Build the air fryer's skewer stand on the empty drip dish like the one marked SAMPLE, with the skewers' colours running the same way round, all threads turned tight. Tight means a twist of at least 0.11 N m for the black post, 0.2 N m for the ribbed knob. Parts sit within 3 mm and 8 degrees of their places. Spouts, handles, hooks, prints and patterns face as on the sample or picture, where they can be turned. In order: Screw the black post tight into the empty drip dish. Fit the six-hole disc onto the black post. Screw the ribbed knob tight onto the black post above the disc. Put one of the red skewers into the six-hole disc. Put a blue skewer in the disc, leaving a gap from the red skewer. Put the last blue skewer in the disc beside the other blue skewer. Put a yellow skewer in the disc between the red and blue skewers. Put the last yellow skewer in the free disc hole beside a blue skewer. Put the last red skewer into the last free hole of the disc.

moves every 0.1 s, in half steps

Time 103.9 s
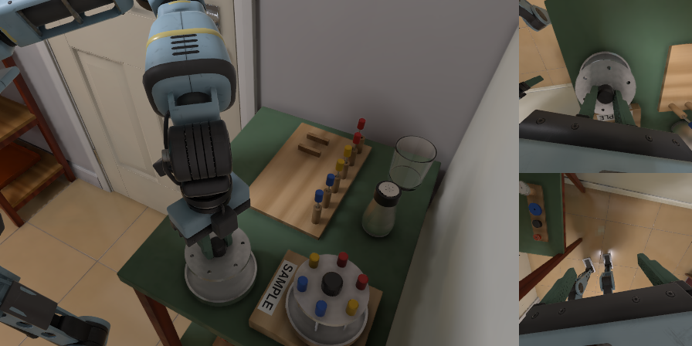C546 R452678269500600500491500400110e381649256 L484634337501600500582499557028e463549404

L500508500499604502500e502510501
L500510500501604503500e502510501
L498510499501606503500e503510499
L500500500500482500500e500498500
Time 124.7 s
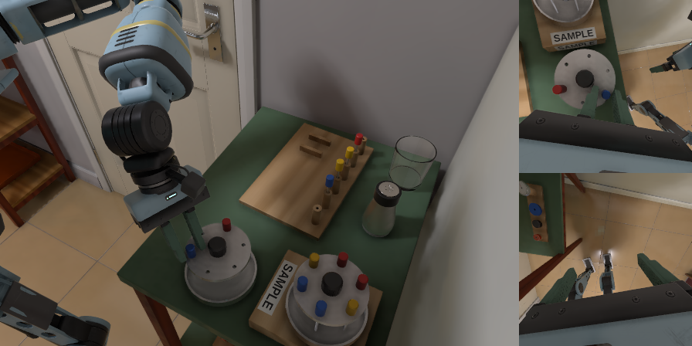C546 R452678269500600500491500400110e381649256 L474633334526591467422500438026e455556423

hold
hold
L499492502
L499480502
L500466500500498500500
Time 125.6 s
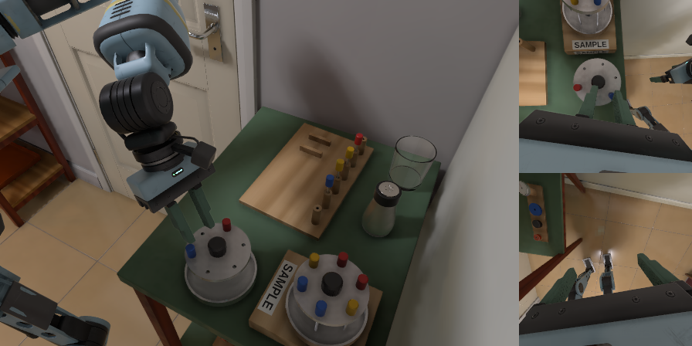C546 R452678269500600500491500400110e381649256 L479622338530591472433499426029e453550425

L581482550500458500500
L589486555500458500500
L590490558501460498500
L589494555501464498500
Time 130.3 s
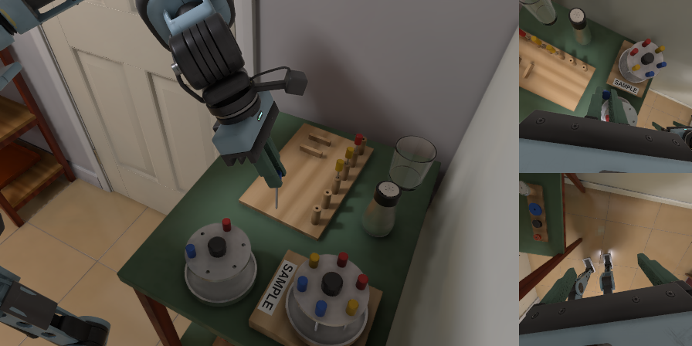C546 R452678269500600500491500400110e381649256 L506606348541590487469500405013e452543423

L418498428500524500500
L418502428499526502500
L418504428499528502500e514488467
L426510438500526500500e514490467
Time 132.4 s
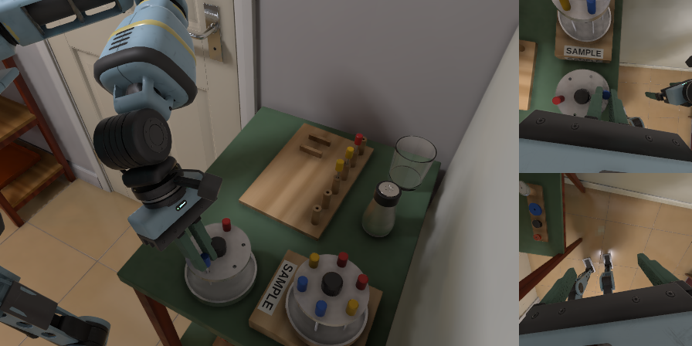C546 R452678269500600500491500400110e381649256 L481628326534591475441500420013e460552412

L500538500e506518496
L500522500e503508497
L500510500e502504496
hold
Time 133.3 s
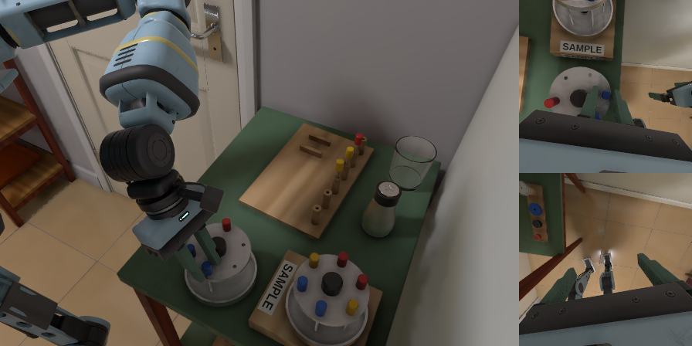C546 R452678269500600500491500400110e381649256 L481633326534590475441500420026e461555411

hold
L500494500
L500486500
L500474500
L500464500
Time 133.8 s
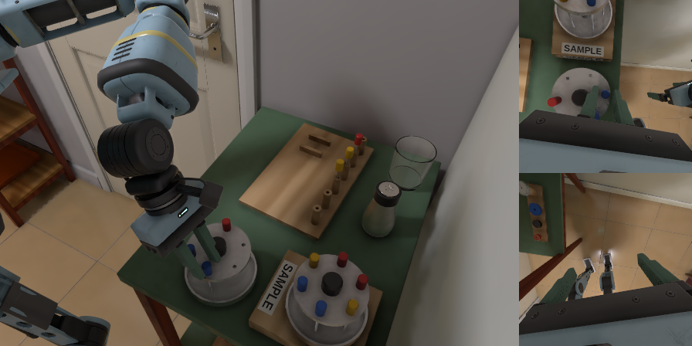C546 R452678269500600500491500400110e381649256 L481630326534590475441500420026e461553411

L509460508500494500503
L524466521500484500500
L540474539500476500500
L557480555500472500500
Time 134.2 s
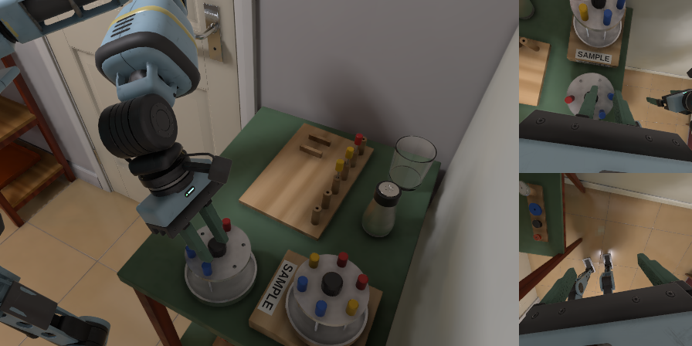C546 R452678269500600500491500400110e381649256 L486622331537590478449500414029e458549415

L570484565500472500500e481494533
L575488569500474500500e481496533
L576492572500476500500e482500532
L577494574500476500500e485502524
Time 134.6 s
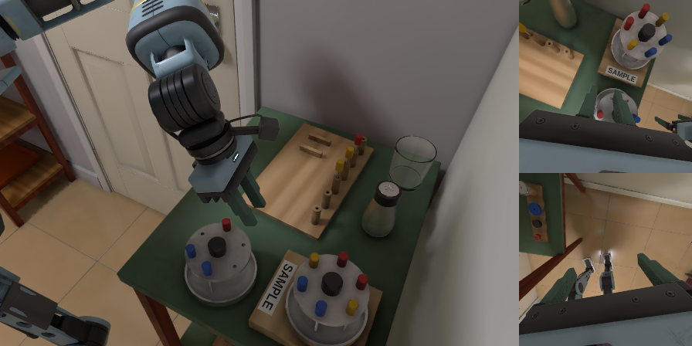C546 R452678269500600500491500400110e381649256 L502620346540591486468499405029e454549422

L578492572500478500500
L576496572500480500500
L576500572500480500500
L576500572501478498500
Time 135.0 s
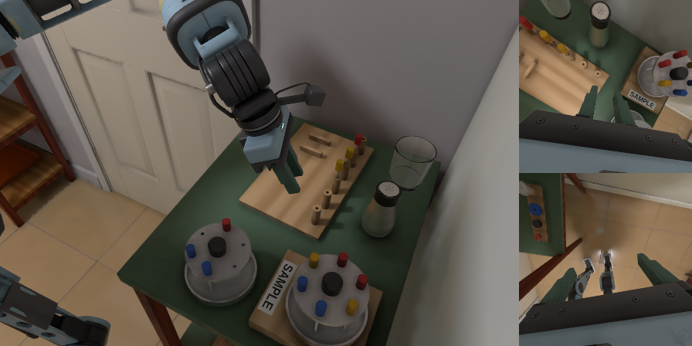C546 R452678269500600500491500400110e381649256 L519619361542591492483499401029e452550426

L576500572503476499500
L574502571503474499500
L567506563500474500500
L556510552500474500500e512506481
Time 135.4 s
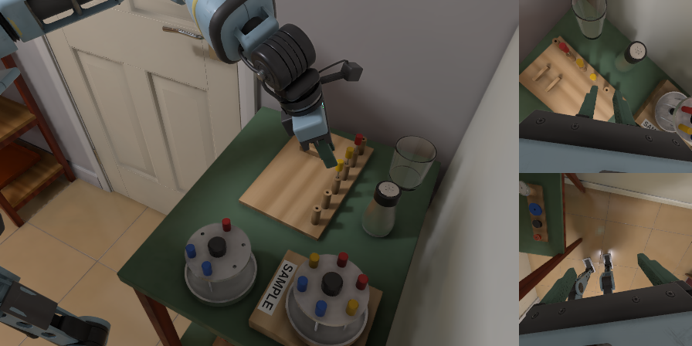C546 R452678269500600500491500400110e381649256 L534619377542591501502500400029e454553424

L540510539501480498500
L524512521501486498500
L509512510500492500500
L503506503
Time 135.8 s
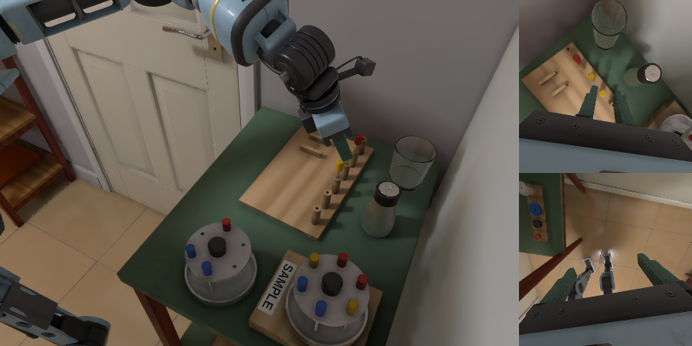C546 R452678269500600500491500400110e381649256 L540622383542591506514500401029e456554421

hold
hold
L498506499
L498514499
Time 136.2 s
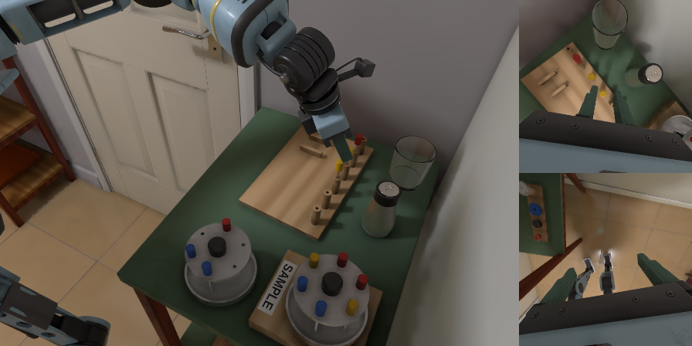C546 R452678269500600500491500400110e381649256 L540623383542591506514500401029e456555421

L498526499500498500500
L498536499
L498536499
L500528500
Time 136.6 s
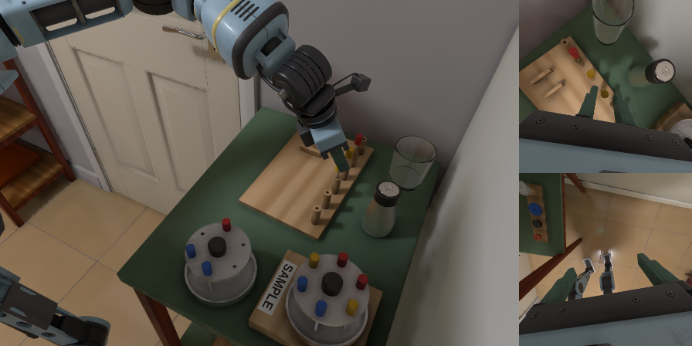C546 R452678269500600500491500400110e381649256 L540630383542591506514500401029e457558421

L498520499
L498514499
L500506500
hold
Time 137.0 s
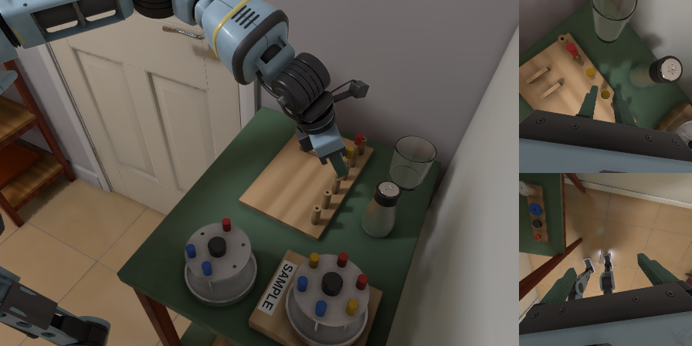C546 R452678269500600500491500400110e381649256 L540632383542591506515500401029e457559420

hold
L500500500500500500472
hold
hold
hold
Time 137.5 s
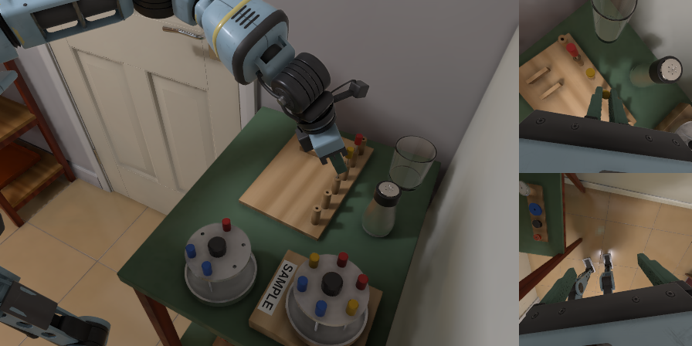C546 R452678269500600500491500400110e381649256 L540632383542590506515500401012e457559420

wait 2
L500490500
L500478500
L500460500
L500450500
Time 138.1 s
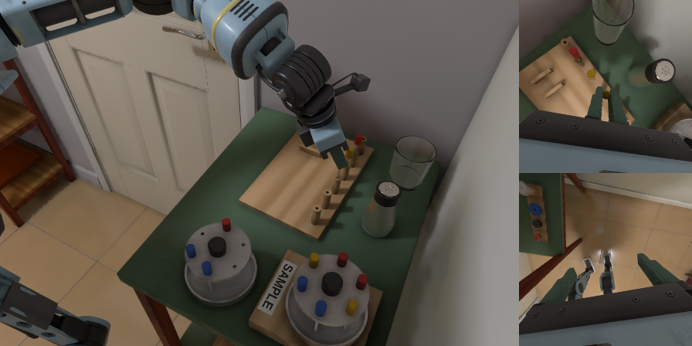C546 R452678269500600500491500400110e381649256 L540628383542590506514500401012e456557421

L496448498500504500500
L492454494502508501500
L473462482500516500500e484474517
L452468471500526500500
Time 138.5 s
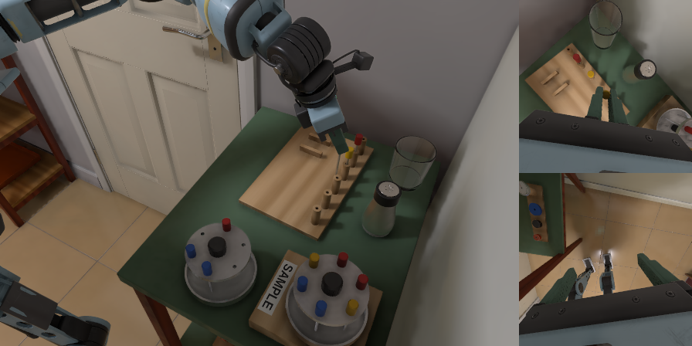C546 R452678269500600500491500400110e381649256 L537618381543590503508500400012e454552423

L433472458500530500500
L421476451500530500500
L413478448500528500500
L412482447500526500500
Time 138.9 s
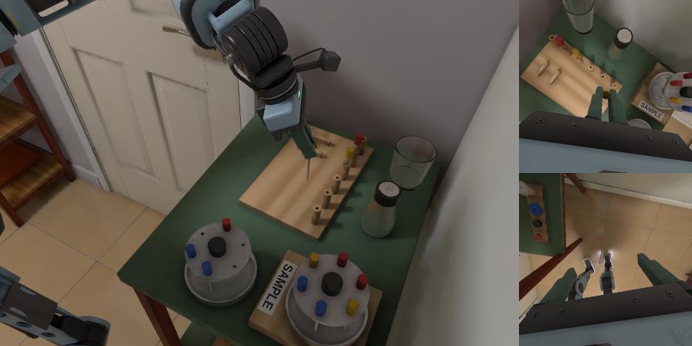C546 R452678269500600500491500400110e381649256 L521612371543590494486500401012e448549431

L410484446499526502500e483484514
L410486446499524502500e488484508
L410490446499522502500e492488503
L410490446500524500500e495490502
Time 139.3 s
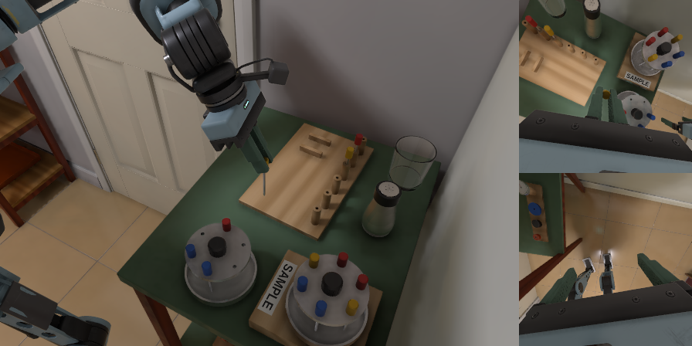C546 R452678269500600500491500400110e381649256 L501609359541590486468500405012e445546433

L414488446500528500500e497486497
L413498448501530503500e502492494
L426496453500528500500e503490493
L440510463499524502500
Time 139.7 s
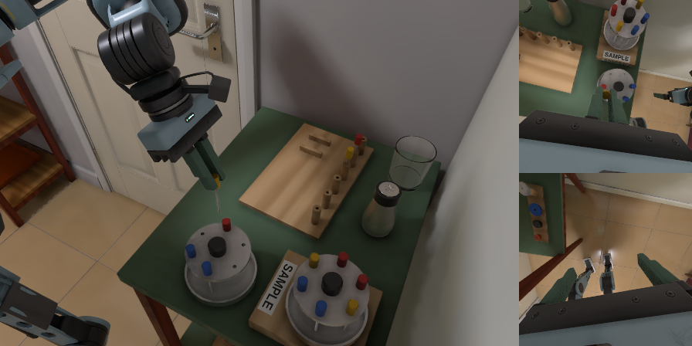C546 R452678269500600500491500400110e381649256 L483608348537590479449501414012e445543432

L461510475499518502500
L479512487500512500500
L493508495500506500500
hold
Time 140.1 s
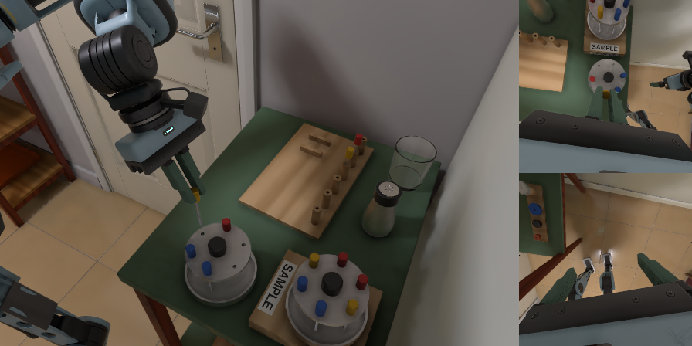C546 R452678269500600500491500400110e381649256 L477610344535590475441500420012e446544431

R500500500
hold
L500502500
L499510502
L499520502499502497500
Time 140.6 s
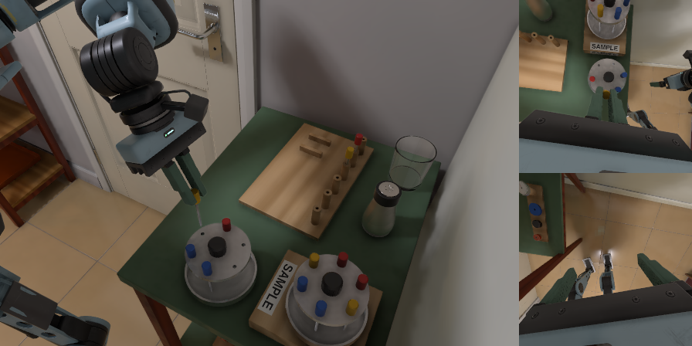C546 R452678269500600500491500400110e381649256 L477611344535590475441500420012e446545431

L499526502
L497528501501500498500
L499526502
L500528500
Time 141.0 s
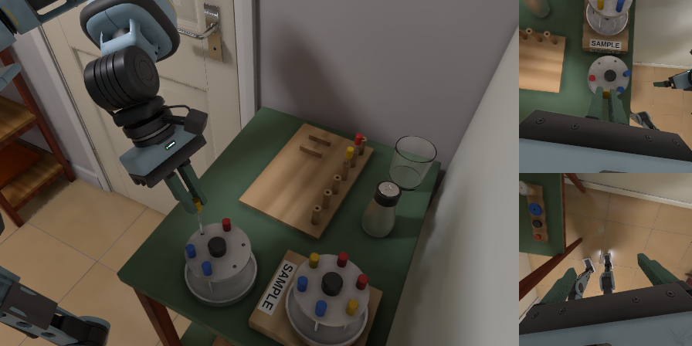C546 R452678269500600500491500400110e381649256 L477617344536590475440501420012e447548432

L500538500
L500550500e511522494
L500556500498500499500e510526496
L500554500e510528491
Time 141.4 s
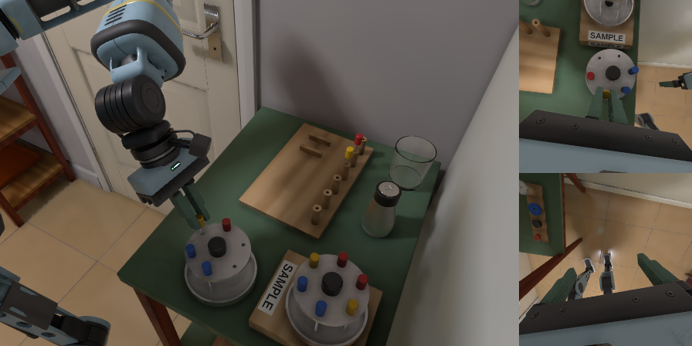C546 R452678269500600500491500400110e381649256 L477628344536590474440501420012e450553430

L500538500e507522494
L500522500
L500512500
L500502500
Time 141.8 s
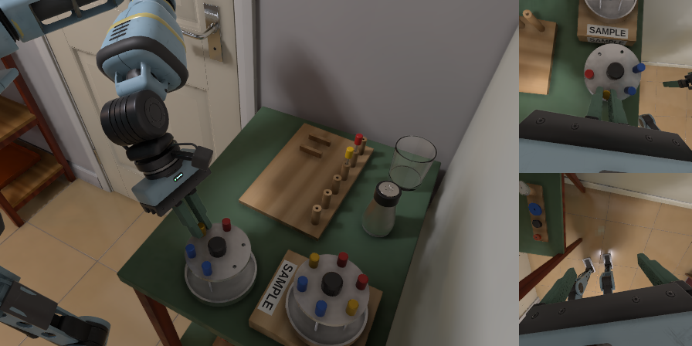C546 R452678269500600500491500400110e381649256 L477633344536590474440501420012e451556430

hold
hold
L500500500500500500514
hold
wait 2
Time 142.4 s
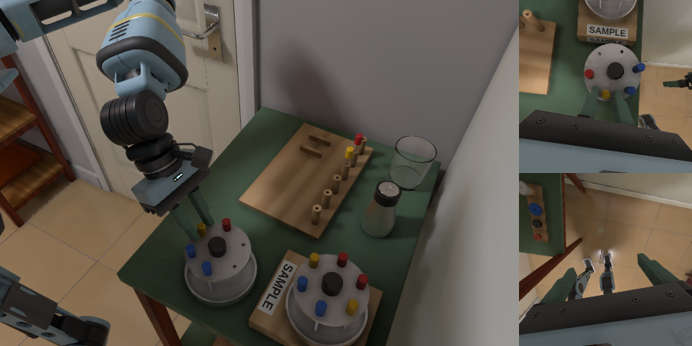C546 R452678269500600500491500400110e381649256 L477633344536590474440501420026e451556430

L500498500
L500490500
L500480500
L502468501500498500500
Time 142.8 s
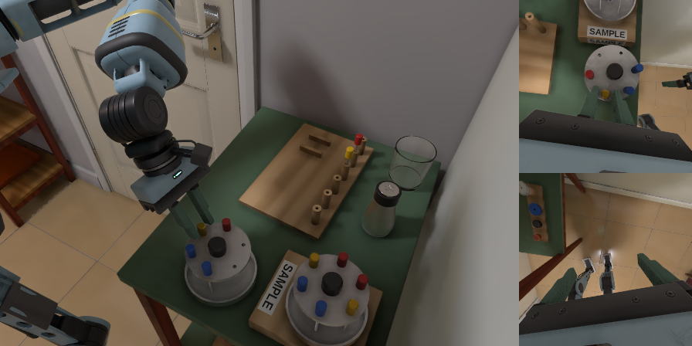C546 R452678269500600500491500400110e381649256 L477631344536590474440501420026e450555430

L505458504500494500503
L520462515500484500500
L538472527500472500500
L557480540499466502500
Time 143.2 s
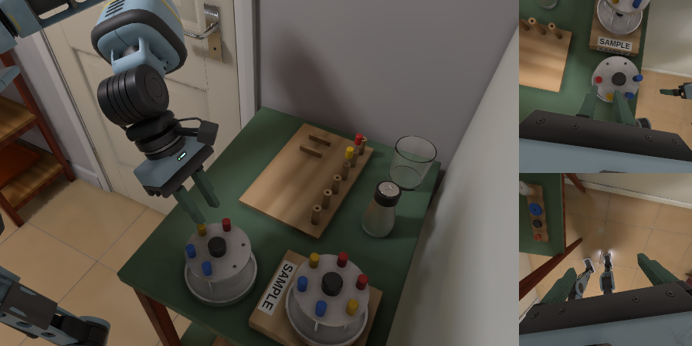C546 R452678269500600500491500400110e381649256 L481623348539590479450501413029e448552431

L571484548499464502500
L580488556500464500500e492494508
L585490560500466500500e494490504
L589492562500468500500
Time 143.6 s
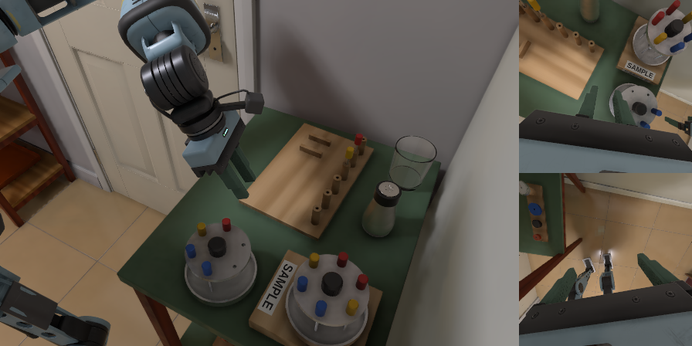C546 R452678269500600500491500400110e381649256 L498620359542590489475500403029e447550433

L589492562500470500500
L589496562500472500500
L589496562500472500500
L589498562500472500500
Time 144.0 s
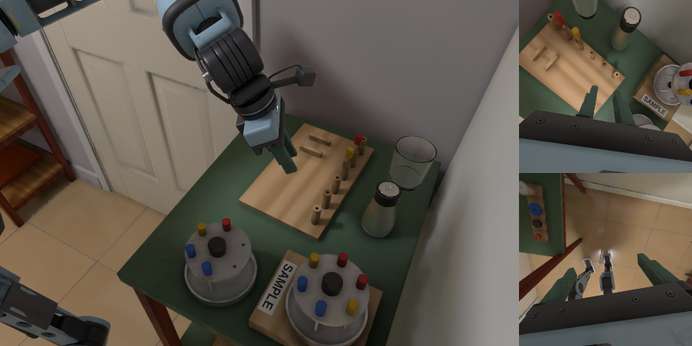C546 R452678269500600500491500400110e381649256 L518619373543590498496500400029e448551432

L589500562500470500500
L588502559500468500500
L582504557500464500500
L570508549500466500500e529504458
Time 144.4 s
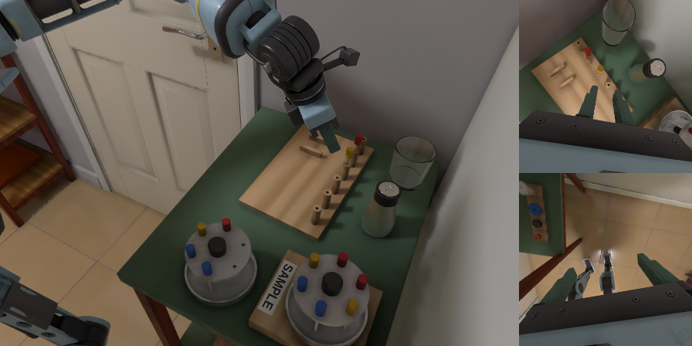C546 R452678269500600500491500400110e381649256 L537619386542591508521499402029e453554425

L554512541500470500500e528508460
L537512526501476498500
L518512514501484498500
L507508505
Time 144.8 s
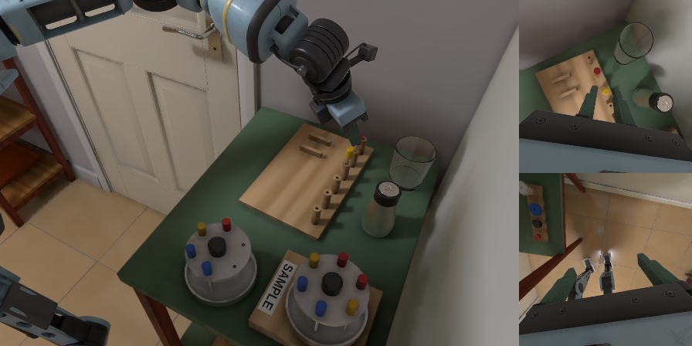C546 R452678269500600500491500400110e381649256 L545622393539591516538499408029e457556419

L502504501500498500500
hold
hold
L502502494502500501500
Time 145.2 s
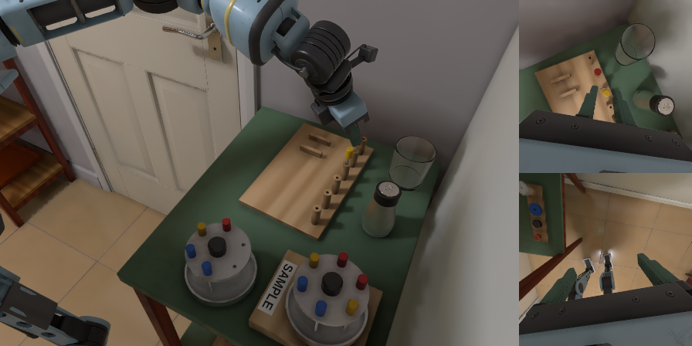C546 R452678269500600500491500400110e381649256 L545622393539591516539499408029e458556418

L504508491
L503524493
L503538499
L500540500
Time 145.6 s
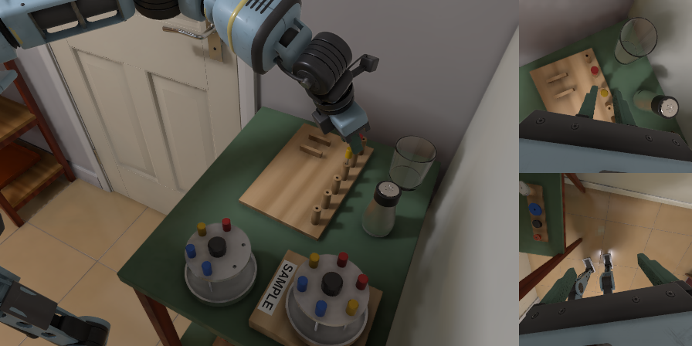C546 R452678269500600500491500400110e381649256 L546627392539591517539500408029e459559416

L500532500
L500522500
L500514500
hold
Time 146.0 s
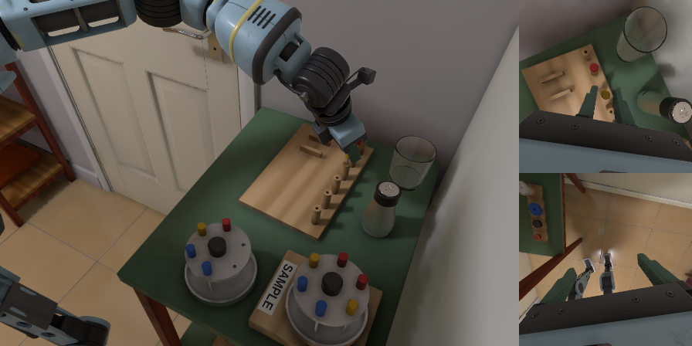C546 R452678269500600500491500400110e381649256 L546632392539591517539500408029e460561416

hold
L500500500500500500472
hold
hold
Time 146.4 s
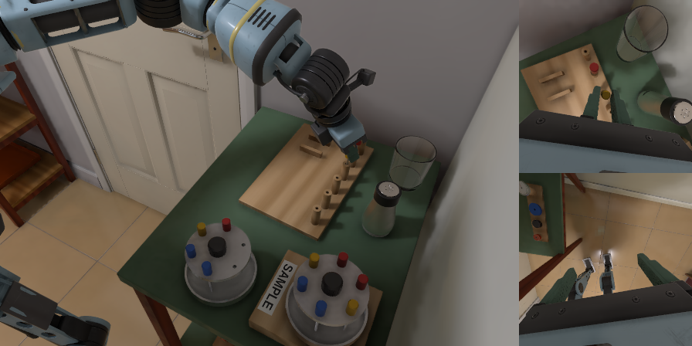C546 R452678269500600500491500400110e381649256 L546632392539591517539500408014e460561416

hold
hold
hold
L500490500
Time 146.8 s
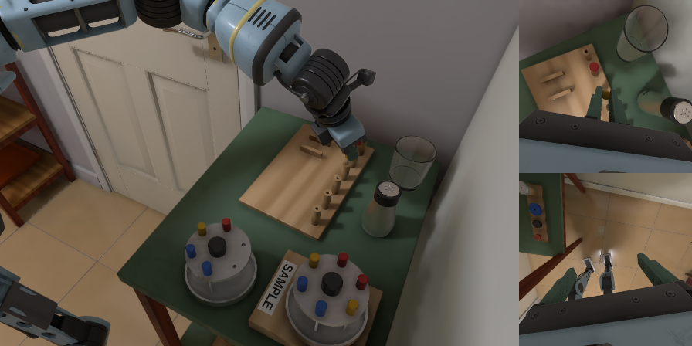C546 R452678269500600500491500400110e381649256 L546632392539591517539500408013e460561416

L500476500
L500456500
L498440499
L495430491500508500500
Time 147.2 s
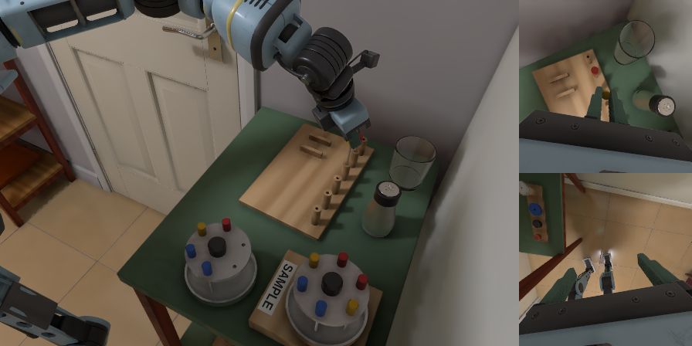C546 R452678269500600500491500400110e381649256 L546622391539590517539500408013e459557417

L484428480500516500500
L465438459500524500500
L447450436500532500500e480462522
L434464424501534503500
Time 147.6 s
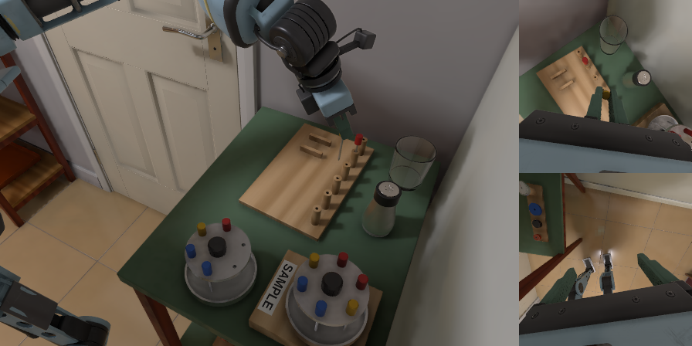C546 R452678269500600500491500400110e381649256 L537609380542590508519500402013e455550421

L430476420501532503500
L430488420499528502500
L429490417498526499500
L427494417500522500500
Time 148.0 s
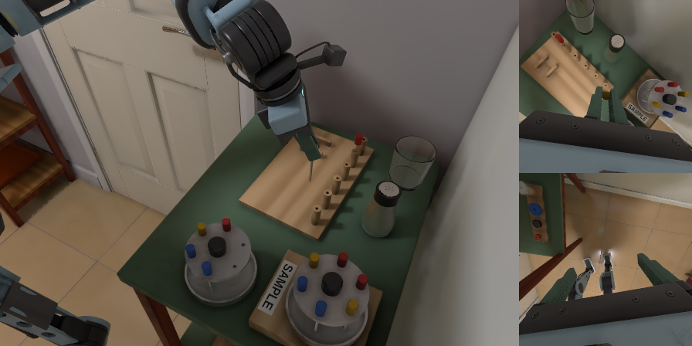C546 R452678269500600500491500400110e381649256 L521606363543590500498500400013e453546423

L427496417499520502500e504482484
L428498415499520502500
L427502417499522502500
L427504417500524500500
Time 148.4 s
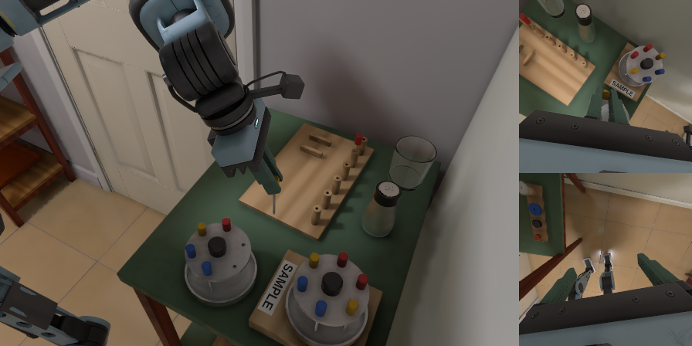C546 R452678269500600500491500400110e381649256 L505606344542591493483500402013e455543419

L428506419500524500500
L437508430499522502500
L449512441499522502500e512494472
L468514463500518500500
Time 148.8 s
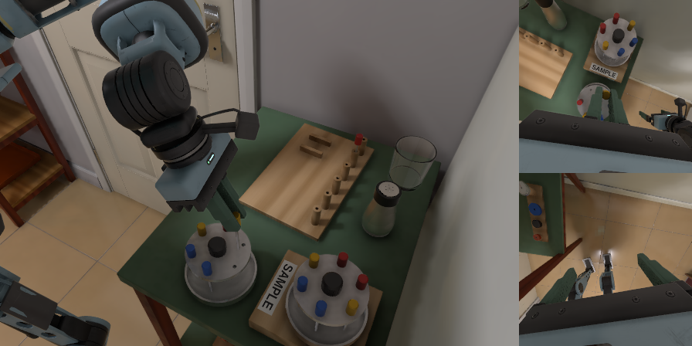C546 R452678269500600500491500400110e381649256 L493608330540591486466501406013e458541411

L484514482500512500500
L492508492
hold
L500500500
hold
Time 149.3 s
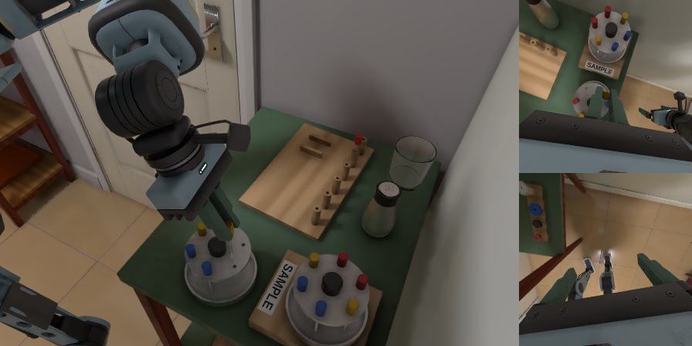C546 R452678269500600500491500400110e381649256 L491610328539591485463500407013e458542410

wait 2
L502510501
L501522503498500499500
L501530503
L503530503497500501500
